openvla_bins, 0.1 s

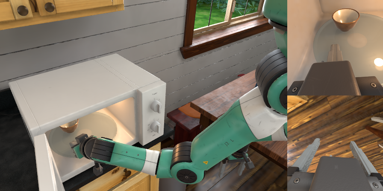R 393 355 985, 1 84 54, 99 -8 10, 80. L -263 181 813, -61 10 79, 70 -39 60, 0. Camera 1573, -1 -84 -55

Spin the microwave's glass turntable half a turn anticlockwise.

128 128 128 128 128 128 255 140 126 131 128 128 128 1
